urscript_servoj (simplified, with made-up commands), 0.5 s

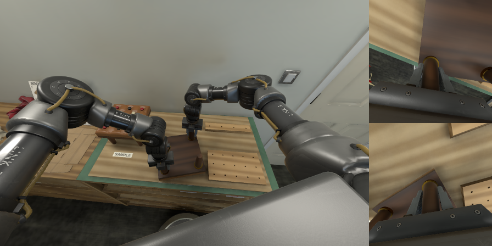R joints 81 21 -103 79 -72 -5 -7, 561 -191 111, 0 0 -100, -43 -91 0, 36. L joints 93 -7 -126 103 -54 -4 8, 401 8 111, -1 1 -100, -16 -99 0, 36. Torso joints 899. Base. Head -16 49. Camera 125 -22 742, 63 -18 -75, -27 -96 0
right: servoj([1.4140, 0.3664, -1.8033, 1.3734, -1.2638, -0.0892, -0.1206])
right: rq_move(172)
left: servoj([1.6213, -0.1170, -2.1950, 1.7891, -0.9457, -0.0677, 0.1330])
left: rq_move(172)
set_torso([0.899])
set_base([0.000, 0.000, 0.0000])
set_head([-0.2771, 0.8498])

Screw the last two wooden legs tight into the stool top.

right: servoj([1.4075, 0.3696, -1.7908, 1.3756, -1.2657, -0.0945, 1.0750])
right: rq_move(195)
left: servoj([1.6153, -0.1116, -2.1866, 1.7890, -0.9528, -0.0794, -1.0673])
left: rq_move(195)
set_base([0.000, 0.000, 0.0001])
